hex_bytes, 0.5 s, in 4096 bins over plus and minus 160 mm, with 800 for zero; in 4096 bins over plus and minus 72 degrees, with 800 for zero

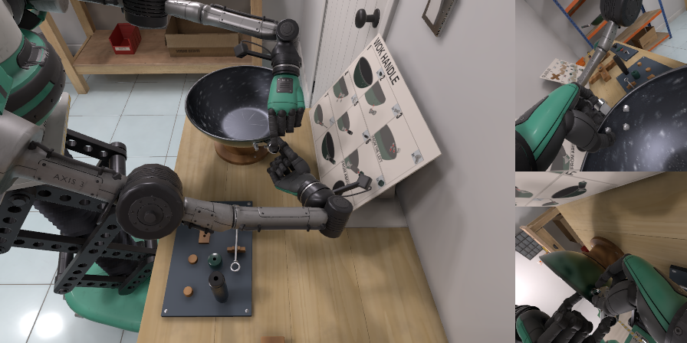R 46 513 491, -49 -43 76, -12 90 43, 6, tips 13 32 125, 18 60 126, 7 44 69, -10 42 62, -21 41 56. L 36 492 487, -2 96 -28, 7 28 96, 31, tips 17 -15 124, 16 -78 125, 6 -45 63, -10 -43 56, -22 -42 51. Base. Camera 646, -1 78 62, 100 1 0

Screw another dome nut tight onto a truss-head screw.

800800800800800800FFF84E8BE7DF7FA73D7CE800800800800800800800800800800800800800800800D33800800800800800800800800800800800800800800800800800800
